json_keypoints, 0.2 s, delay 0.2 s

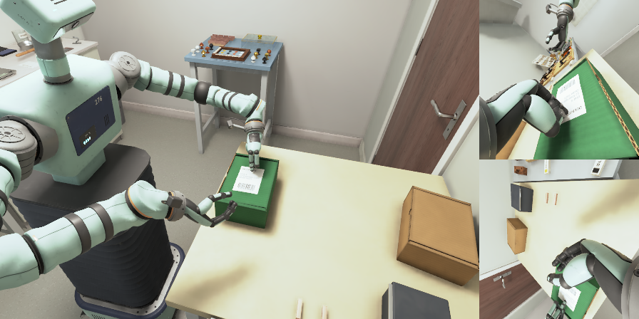R 536 -147 183, 67 74 12, 37 -19 -91, 15, tips 12 26 104, 18 53 105, 3 53 105. L 552 83 88, 9 -30 -95, -28 91 -31, 0, tips 18 -37 68, 15 -37 103, 5 -36 62. Base. Camera 650 -582 677, -16 76 -63, 98 22 1
{"right": {"points": [455.7, -235.5, 168.7, 529.2, -143.8, 198.6, 542.1, -150.5, 167.3], "thumb": [12.3, 25.9, 104.5], "index": [18.0, 52.9, 105.4], "middle": [3.1, 53.1, 105.3]}, "left": {"points": [540.7, 118.4, 202.3, 549.1, 91.9, 85.1, 554.8, 73.8, 91.3], "thumb": [18.0, -36.5, 67.5], "index": [15.0, -36.9, 103.4], "middle": [4.9, -36.3, 62.4]}, "base": [0.0, 0.0, 0.000]}

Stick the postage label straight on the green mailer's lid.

{"right": {"points": [455.8, -235.5, 168.6, 529.3, -143.8, 198.6, 542.3, -150.5, 167.1], "thumb": [12.3, 25.2, 104.4], "index": [18.3, 53.0, 105.0], "middle": [3.0, 53.3, 105.3]}, "left": {"points": [539.0, 84.6, 199.3, 547.4, 58.5, 82.0, 553.1, 40.3, 88.2], "thumb": [18.8, -37.7, 67.2], "index": [14.2, -38.8, 104.0], "middle": [4.8, -36.7, 63.2]}, "base": [-0.1, 0.0, 0.000]}
